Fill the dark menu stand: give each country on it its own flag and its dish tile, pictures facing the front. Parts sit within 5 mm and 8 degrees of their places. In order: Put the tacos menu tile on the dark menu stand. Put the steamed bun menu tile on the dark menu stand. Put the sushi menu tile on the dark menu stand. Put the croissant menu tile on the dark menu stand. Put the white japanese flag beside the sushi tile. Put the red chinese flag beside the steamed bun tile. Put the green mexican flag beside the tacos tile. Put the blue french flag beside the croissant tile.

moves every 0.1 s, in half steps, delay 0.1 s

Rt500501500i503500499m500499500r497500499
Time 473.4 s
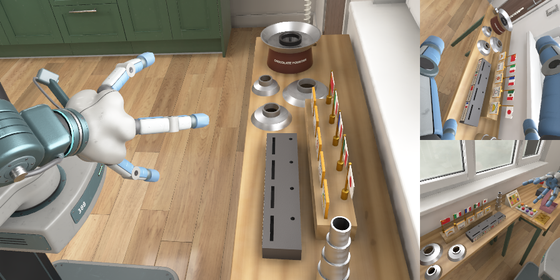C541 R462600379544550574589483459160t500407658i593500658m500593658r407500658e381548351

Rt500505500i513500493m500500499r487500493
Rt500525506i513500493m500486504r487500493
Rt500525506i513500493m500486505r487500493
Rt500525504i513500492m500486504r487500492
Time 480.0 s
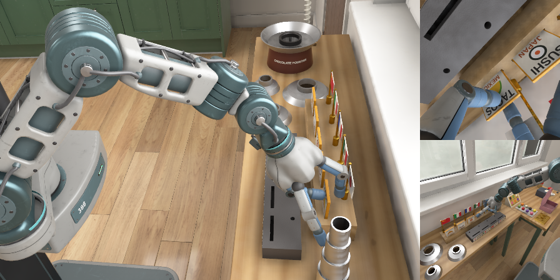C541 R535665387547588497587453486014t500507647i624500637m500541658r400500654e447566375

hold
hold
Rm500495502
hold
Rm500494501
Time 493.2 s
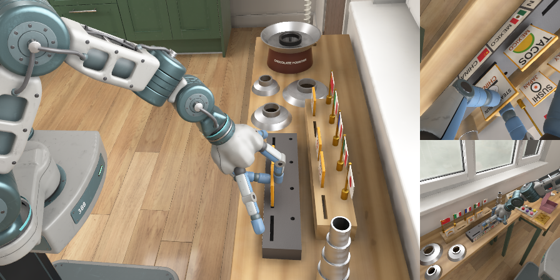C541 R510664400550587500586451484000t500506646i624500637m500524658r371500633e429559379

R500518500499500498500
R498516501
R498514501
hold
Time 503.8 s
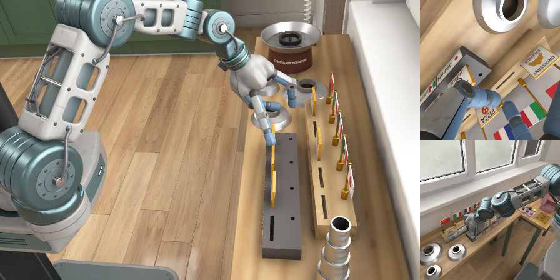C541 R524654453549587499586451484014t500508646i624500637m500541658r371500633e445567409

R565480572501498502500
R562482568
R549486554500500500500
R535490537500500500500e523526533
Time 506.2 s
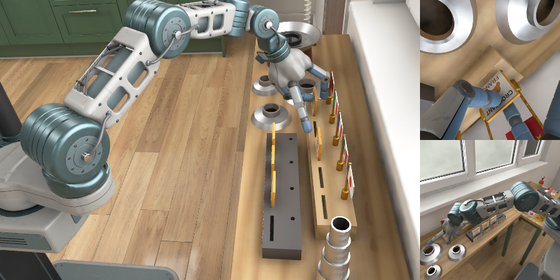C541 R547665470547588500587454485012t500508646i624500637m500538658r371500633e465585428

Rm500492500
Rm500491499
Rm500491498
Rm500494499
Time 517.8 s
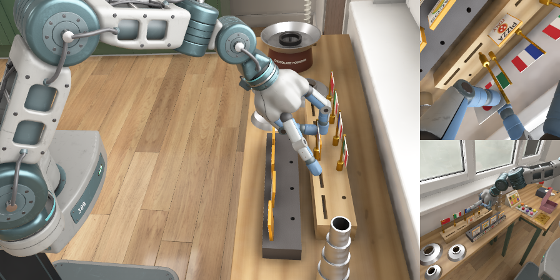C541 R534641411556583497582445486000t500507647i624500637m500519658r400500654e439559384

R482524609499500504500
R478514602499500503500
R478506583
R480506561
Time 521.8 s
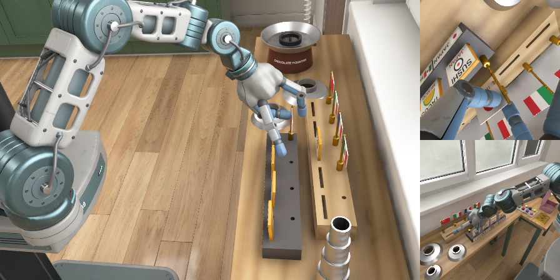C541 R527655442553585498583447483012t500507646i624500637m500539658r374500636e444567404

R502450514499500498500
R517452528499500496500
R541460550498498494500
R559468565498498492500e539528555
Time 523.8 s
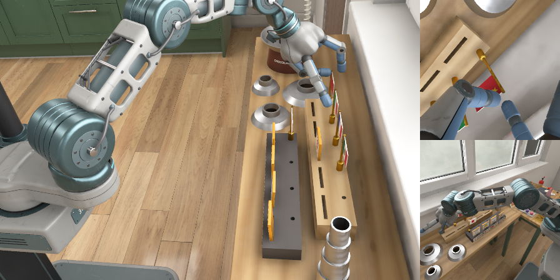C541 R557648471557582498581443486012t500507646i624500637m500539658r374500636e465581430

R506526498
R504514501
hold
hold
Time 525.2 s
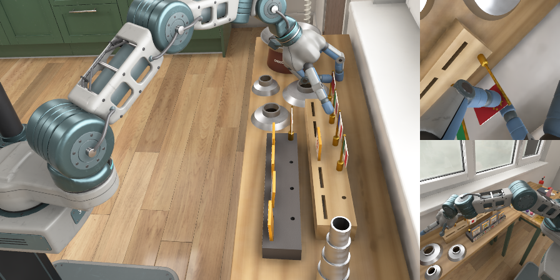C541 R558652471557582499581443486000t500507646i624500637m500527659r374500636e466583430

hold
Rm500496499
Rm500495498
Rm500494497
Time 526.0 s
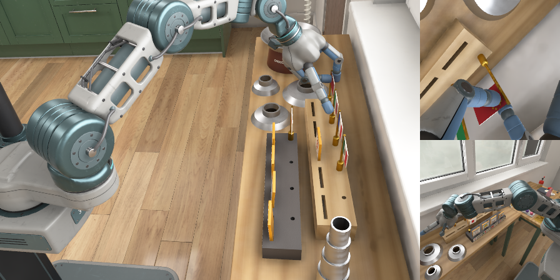C541 R558651471557582499581443486000t500507647i624500637m500520657r374500636e466583430

R494458489
R483452480498500501500
R468458464499502503500
R451470446499504504500e462466447
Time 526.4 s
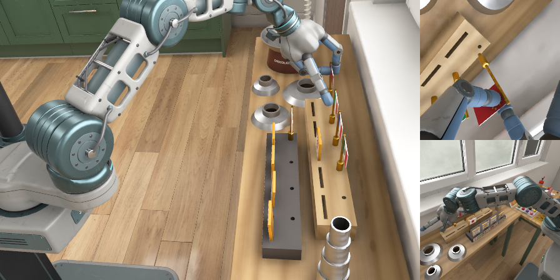C541 R555643468557582499581443486000t500507647i624500637m500520657r374500636e464579428

R440486429499504504500
R436500418497502505500
R439506413497502505500
R445508406500502506500
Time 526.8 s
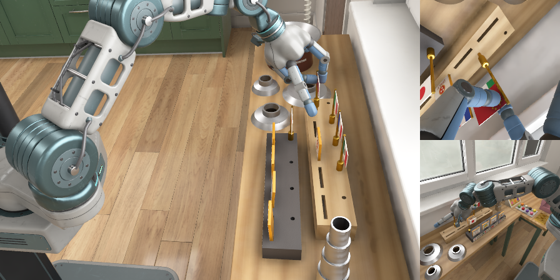C541 R543641453555583497582445485000t500507647i624500637m500520657r374500636e455571415

R452508402
R459508398
R465506396
R467504395499502503500
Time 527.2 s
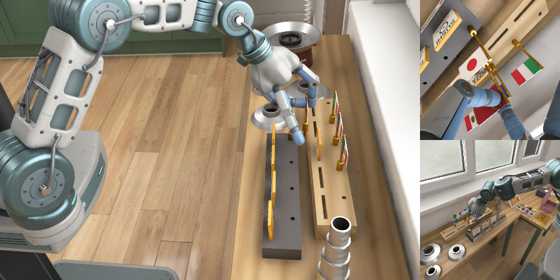C541 R534643432554584497583447484000t500507647i624500637m500520657r374500636e445564399

R465504396e454478435
R463506403e451484440
R461508410
R466512425
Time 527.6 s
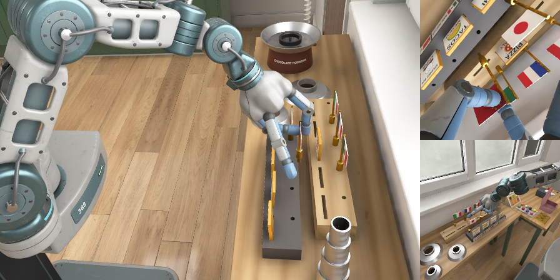C541 R526644411553585496583447484000t500507647i624500637m500520657r374500636e436559385

R474518445
R484518469
R493516485
R499512496
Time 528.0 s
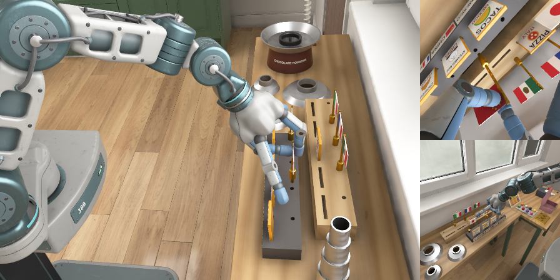C541 R521647401553585496583447484000t500507647i624500637m500520657r374500636e430557379

R499506498
hold
R500500500
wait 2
R500506500
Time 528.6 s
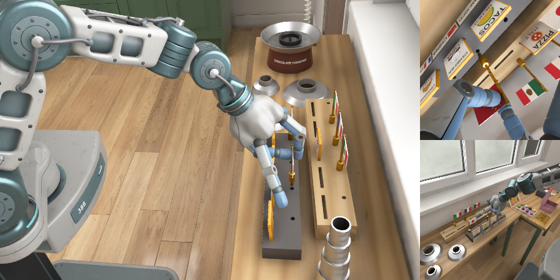C541 R521648401553585496584447484000t500507647i624500637m500520657r374500636e430557379

R502512499
R503514501
R500512500
R500512500
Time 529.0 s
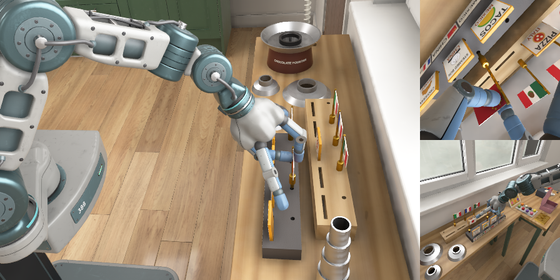C541 R521650401553585496584448484000t500507647i624500637m500520657r374500636e431558379

R499514498502500499500
R499516498504500499500
R496516495504502499500
R497512497505502496500
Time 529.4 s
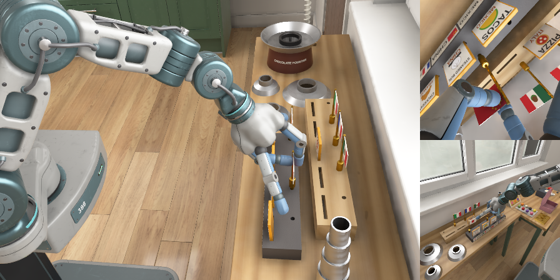C541 R521653401553585497583447483000t500507647i624500637m500520657r374500636e432559379

R497508499
hold
R499500498
hold
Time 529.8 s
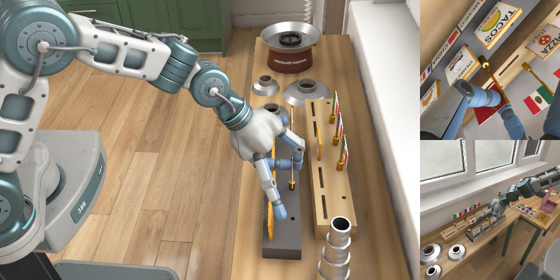C541 R521655400554584498582446481000t500507647i624500637m500520657r374500636e432559379

hold
Rm500506500
Rt500502499
Rm500506499
Rm500505499
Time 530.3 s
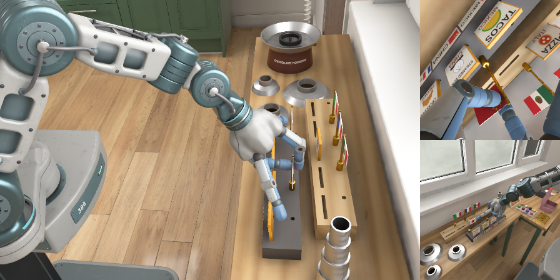C541 R521655400554584498582446481000t500507646i624500637m500524657r374500636e432559379

Rt500500501m500505499
Rt500499501m500508501
Rm500509501
Rm500509501
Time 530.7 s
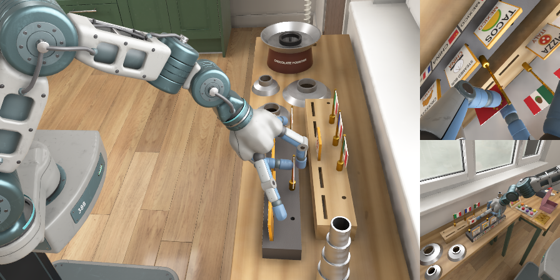C541 R521655400554584498582446481003t500508647i624500637m500530656r374500636e432559379

hold
hold
Rm500501500
hold
hold
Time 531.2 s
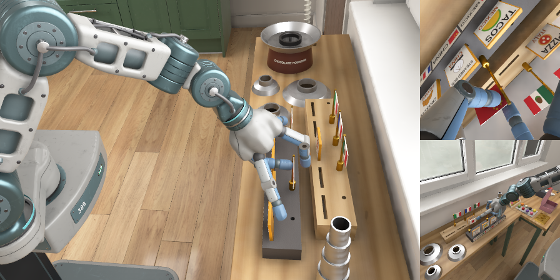C541 R521655400554584498582446481013t500508647i624500637m500539657r374500636e432559379

R496482501
R494464502
R503450503
R519450508500498500500
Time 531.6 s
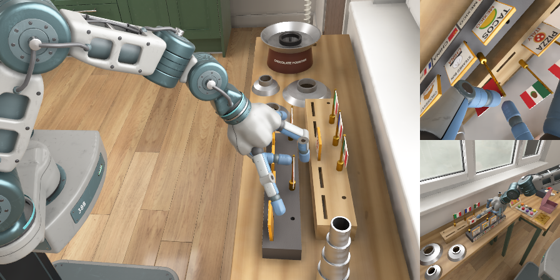C541 R520650401554584498582446481013t500508647i624500637m500539657r374500636e430558378

R551458515499498498500
R575470524497498497500
R589484530494498495500
R588492533494498495500
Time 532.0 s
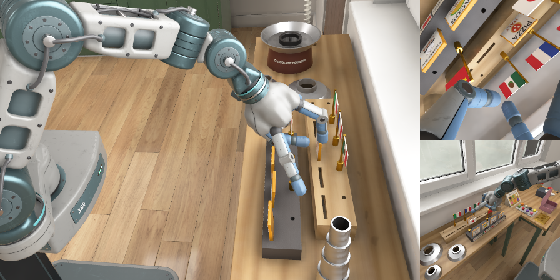C541 R532642404555583498582445483013t500508647i624500637m500539657r374500636e434558379

R571494526496498495500e553530527
R550496518e532522515
R525496507e517514507
hold
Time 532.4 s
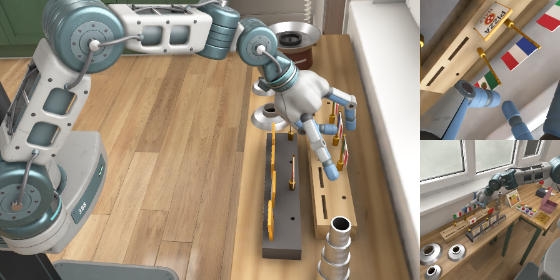C541 R545641409557582497581443485013t500508647i624500637m500539657r374500636e445563385

R500500500
hold
hold
R507518496500498500500
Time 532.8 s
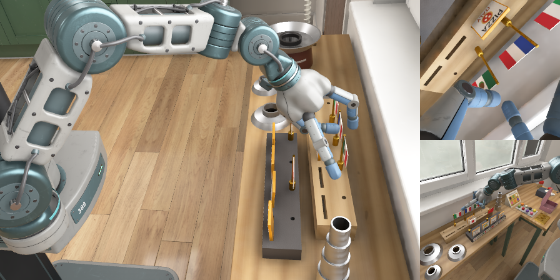C541 R546641409557582497581443485013t500508647i624500637m500539657r374500636e446564385

R515534493
R515542495500498500500
R511536501
R506530500
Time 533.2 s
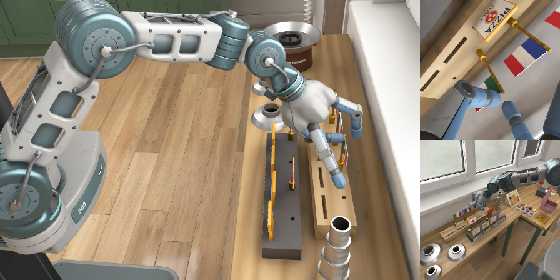C541 R548648408557582497581443486013t500508647i624500637m500539657r374500636e449566386

R508524499
R504516501
hold
R498500501
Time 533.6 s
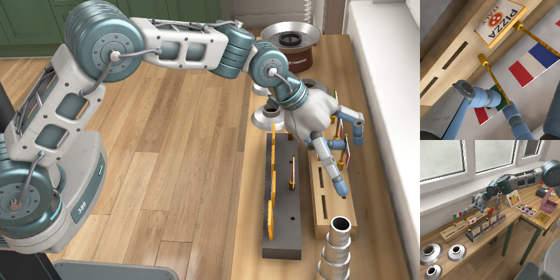C541 R549652408557582498581443486013t500508647i624500637m500539657r374500636e451569386

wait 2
Rm500495502
hold
Rm500495502
Rm500493501
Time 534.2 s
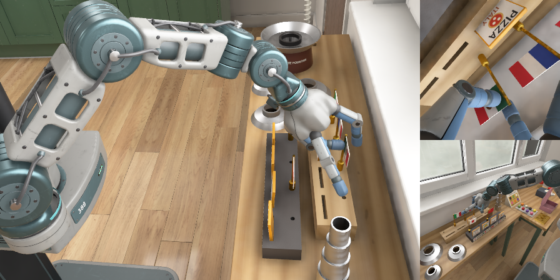C541 R549652408558582498581443487009t500508647i624500637m500536659r374500636e451569386

Rm500492500
Rm500491499
Rm500490498
hold
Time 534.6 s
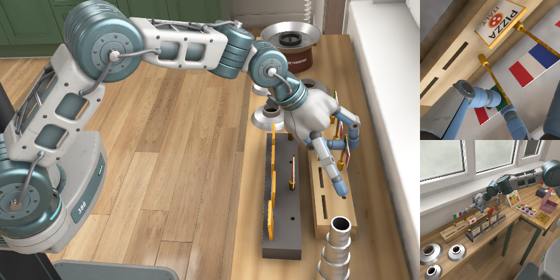C541 R549652408558582498581443487001t500508647i624500637m500528659r374500636e451569386

hold
Rm500495498
R500494500t500500499m500494498
R499484498m500492497
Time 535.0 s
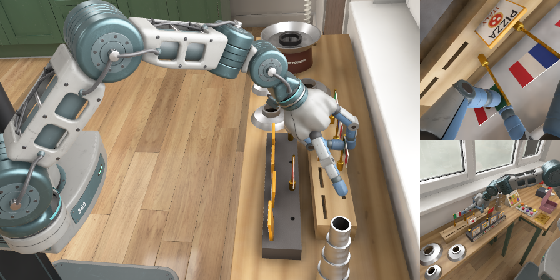C541 R549652408558582498581443486000t500507647i624500637m500522658r374500636e451569386

R496470499t500500498m500492496
R485456500499502503500t500501498
R466452511499502504500t500503498
R445456526500502506500
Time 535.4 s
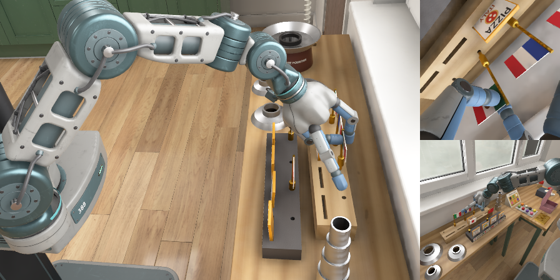C541 R548647408557582497581443486000t500506646i624500637m500519657r374500636e449566386

R427474540498504507500
R416496554498504507500
R420518553
R437532539
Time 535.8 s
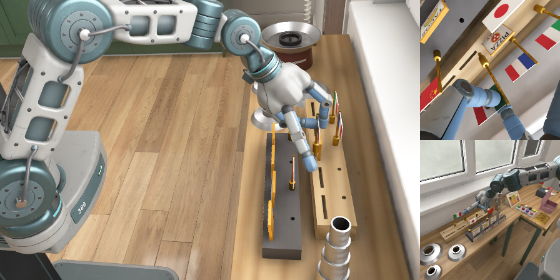C541 R534641416553584496583447485000t500506646i624500637m500520657r374500636e440560388

R459536523e486512515
R481530512e494510508
R493518504e502508506
R500508500
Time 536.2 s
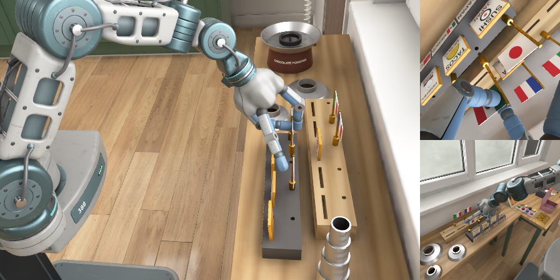C541 R524647422553585495583447485000t500506646i624500637m500520657r374500636e437561391

hold
R500500500
hold
hold
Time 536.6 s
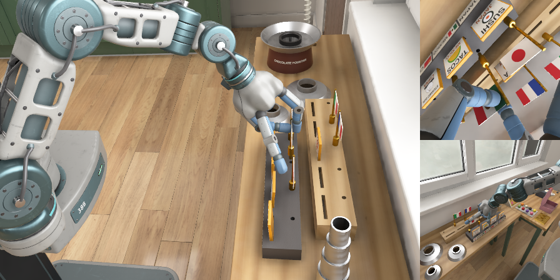C541 R524649422553585495584447485000t500506646i624500637m500520657r374500636e437561391

R502506499
R504512499
R503514501
R500514500
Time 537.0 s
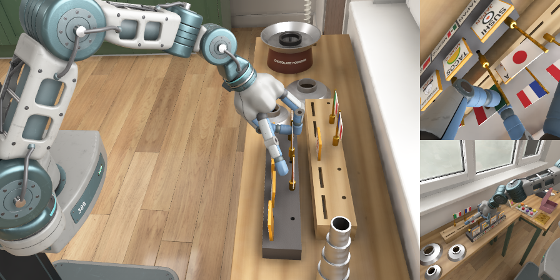C541 R525650422553585495584447485000t500506646i624500637m500520657r374500636e437562391

R500514500
R499514498500502500500
R499514498502502499500
R497514497506502498500
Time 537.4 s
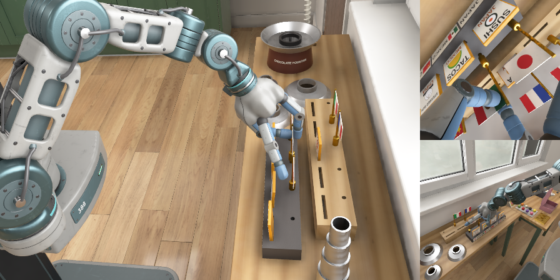C541 R525653422553585495583447484000t500506646i624500637m500520657r374500636e438563392

R498512494
R499508496504500499500
hold
R499500498502500499500
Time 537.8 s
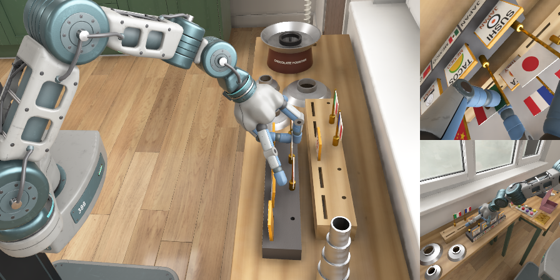C541 R524655421553584497583447482000t500507646i624500637m500520657r374500636e438563391

R500500500
hold
hold
Rt500501501m500506500
hold
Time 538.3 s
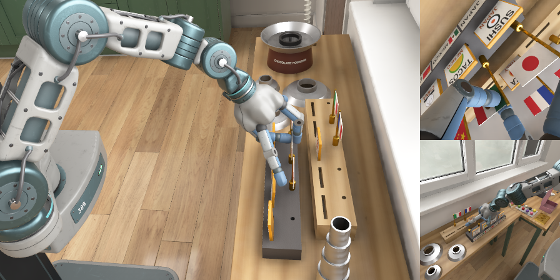C541 R524655421554584498583447482000t500507646i624500637m500520657r374500636e438563391

Rt500502501
Rt500501500m500505499
Rt500500499m500505499
Rt500499499m500506499
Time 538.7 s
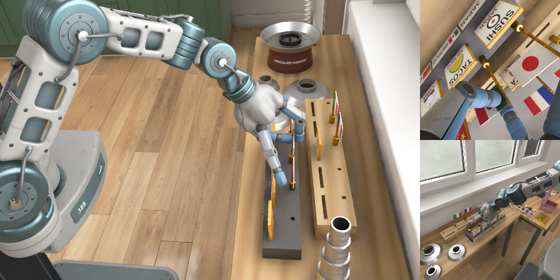C541 R524655421554584498583447482000t500508647i624500637m500526657r374500636e438563391

Rm500508501
Rm500509501
hold
hold
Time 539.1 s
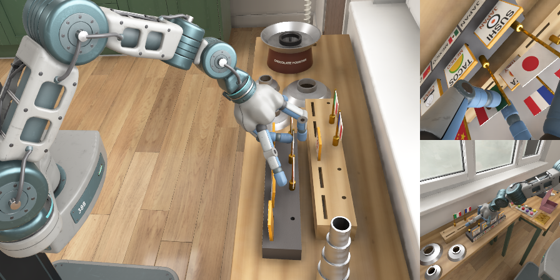C541 R524655421554584498583447482008t500508646i624500637m500535657r374500636e438563391

hold
R496482501
R494464502
R502454508499500498500
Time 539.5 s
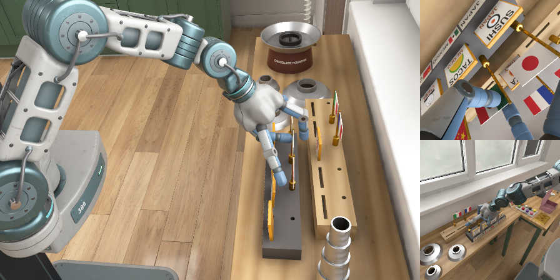C541 R524654421554584498583447482012t500507646i624500637m500538657r374500636e438562390

R521454512497498497500
R550462520494498495500
R576470526494498495500
R589486528494498495500
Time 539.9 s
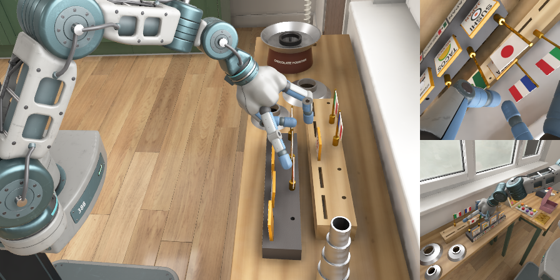C541 R529645424555583497582445484012t500507646i624500637m500539657r374500636e438561391

R586494527497498497500
R569492520
R548488512
R523492505
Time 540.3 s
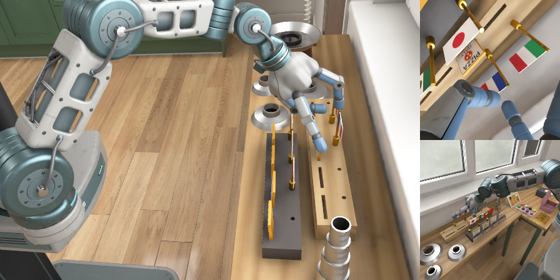C541 R546643429556582495581444486012t500507646i624500637m500539657r374500636e451566398

R507496502
hold
hold
hold
R507518496499498498500
